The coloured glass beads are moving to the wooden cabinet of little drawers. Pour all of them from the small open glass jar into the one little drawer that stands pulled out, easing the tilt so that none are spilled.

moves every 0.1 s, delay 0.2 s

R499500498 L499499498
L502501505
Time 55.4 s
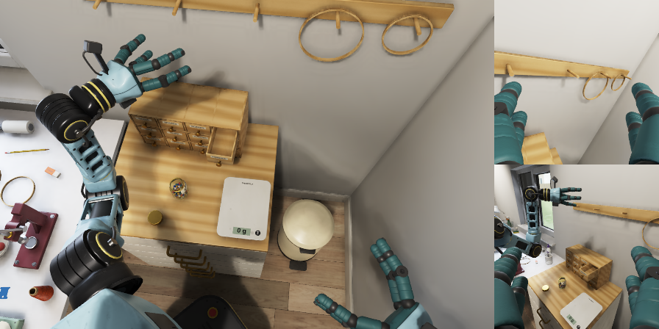C564 R539642271436507577577496564112t519434631i519566631m481566631r481434631e554697184 L452629374566507575572467439112t519566631i519434631m481434631r481566631e407700325

L507503515t500499500i500501500m500501500r500499500
R500499499 L512510528500499497500
L516519539500498495500t500499500i500501500m500501500r500499500
L515534540500497491500t500497501i500505502m500505502r500495502
L510550532500495488500t500499500i500501500m500501500r500499500
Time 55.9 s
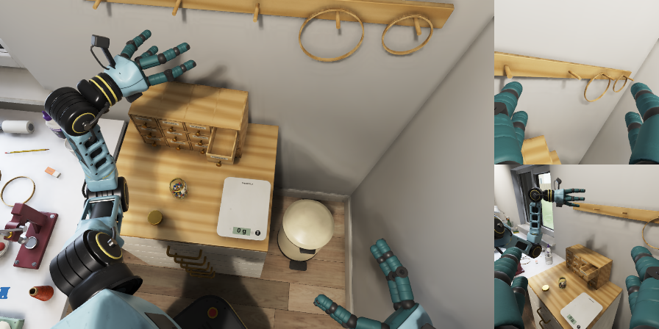C564 R539642271436507577577496564112t519434631i519566631m481566631r481434631e554697184 L455631382566506575572466440112t519565631i519435631m481435631r481565631e408702323

L502562516500494485500t500497501i500504501m500504501r500496501e526549438
L493568500500493483500t500492502i500512503m500512503r500488503e526549421
L486568487499494485500t500497501i500504501m500504501r500496501e519540414
L483567479498495488500t500491502i500514503m500514503r500486503e509528414
L480564475497497493500t500501499i500499499m500499499r500501499e497515420
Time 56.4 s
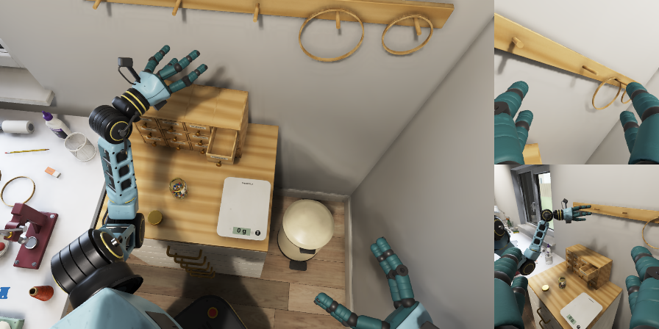C564 R539642271436507577577496564112t519434631i519566631m481566631r481434631e554697184 L456656389560493579567451445099t519558633i519444634m481444634r481556634e417720299

L479562472496500498500t500494501i500510501m500510501r500490501e487505428
L477561471495503504500t500502499i500497499m500497499r500503499e477497436
L476559469494505510500t500493501i500510501m500510501r500490501e471491444
L476557468494507515500t500503499i500496499m500496499r500504499e468487452
L477554468494509519500t500496500i500507500m500507500r500493500e468484460
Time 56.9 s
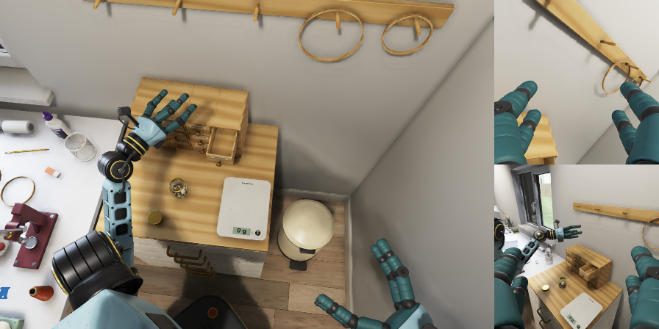C564 R539642271436507577577496564112t519434631i519566631m481566631r481434631e554697185 L447682378560496580567447448089t519554633i519450634m481450634r481550634e413722268

R499500499 L478551469495510521500t500503498i500495498m500495498r500505498
L480547471495510523500t500494500i500507500m500507500r500493500
L481544473495510523500t500502499i500495498m500495498r500505498
L482541474495510523500t500503499i500492498m500492498r500508498
L482540474496510523500
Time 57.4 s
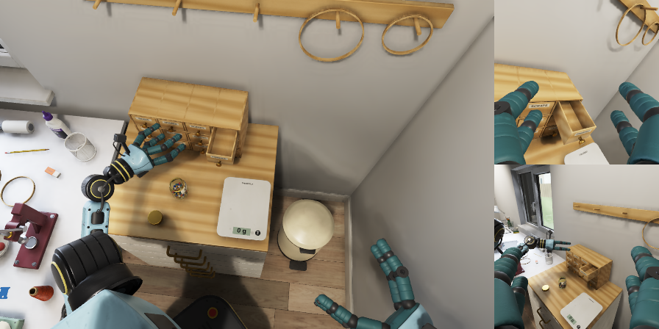C564 R539642271436507577577496564112t519434631i519566631m481566631r481434631e554697184 L439704365566521572574464443083t519552633i519453634m481453634r481547634e401715253

L482540475496509523500t500502499i500496498m500496498r500504498
L481541474496509524500t500498500i500503500m500503500r500497500
L481543473495508524500t500492501i500512501m500512501r500488501
L479547472495508523500t500497501i500504501m500504501r500496501e491485482
L477551471494507522500t500502499i500497499m500497499r500503499e496486481
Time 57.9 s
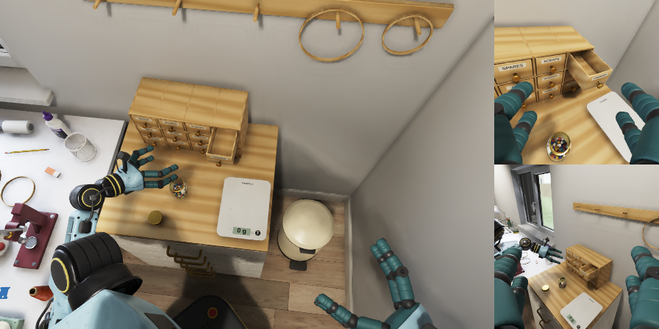C564 R539642271436507577577496564112t519434631i519566631m481566631r481434631e554697185 L431722354563547562574485435088t519553632i519449632m481449632r481551632e393708245

L476555471494506518500t500504499
L476556474495505515500
L479552480496503510500
L483544488
L489530494
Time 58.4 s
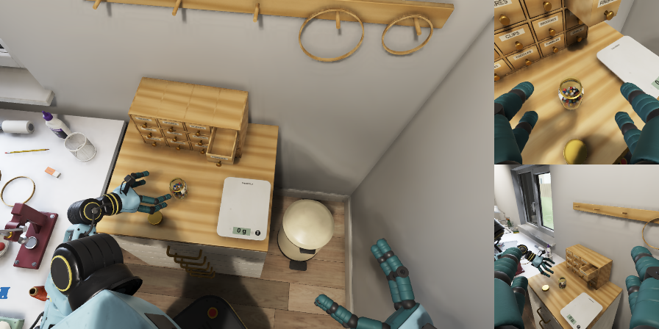C564 R539642271436507577577496564112t519434631i519566631m481566631r481434631e554697184 L422745343553566553571499429092t519554631i519446631m481446631r481554631e393703238

L494517498499500501500
L497506499
hold
hold
hold
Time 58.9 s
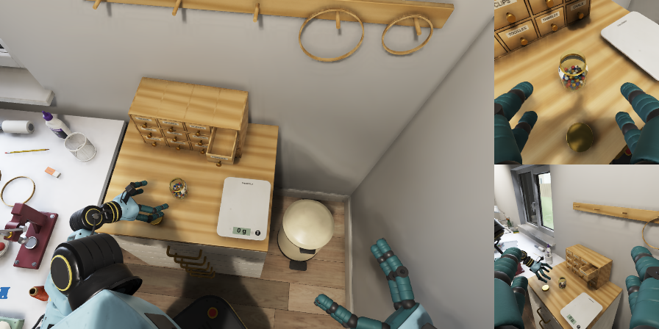C564 R539642271436507577577496564112t519434631i519566631m481566631r481434631e554697184 L419753342552568551570500429092t519554631i519446631m481446631r481554631e393703238

hold
L499499500
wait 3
L504508507
L509517514
L516527522
L521532526t500496500i500503500m500503500r500497500e511523527
L524535527i500507501m500507501r500493501e514524529
